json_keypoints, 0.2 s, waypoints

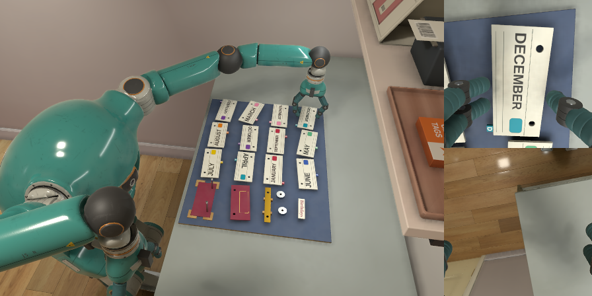R 371 -345 1073, 0 0 -100, 0 100 0, 126, tips 0 -75 146, 12 74 147, -12 74 147. L 626 523 859, 0 -1 -100, 100 -2 0, 55, tips 0 37 146, 12 -35 147, -12 -35 147. Base. Camera 615 -610 1754, -19 68 -70, 96 27 0
{"right": {"points": [371.1, -345.5, 1192.6, 371.1, -418.5, 1072.6, 371.1, -272.4, 1072.6], "thumb": [0.0, -74.9, 145.6], "index": [11.5, 73.6, 146.7], "middle": [-11.5, 73.6, 146.7]}, "left": {"points": [625.4, 523.4, 979.0, 663.2, 521.7, 859.2, 588.5, 523.3, 858.9], "thumb": [0.0, 36.7, 146.0], "index": [11.5, -35.1, 147.0], "middle": [-11.5, -35.1, 147.0]}, "base": [0.0, 0.0, 0.000]}

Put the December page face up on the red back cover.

{"right": {"points": [371.0, -345.6, 1192.6, 371.0, -418.6, 1072.6, 371.1, -272.5, 1072.6]}, "left": {"points": [625.0, 523.5, 973.0, 658.0, 522.0, 853.2, 593.2, 523.3, 852.8], "thumb": [0.0, 30.7, 146.0], "index": [11.5, -29.7, 147.0], "middle": [-11.5, -29.7, 147.0]}, "base": [-0.1, 0.1, 0.000]}
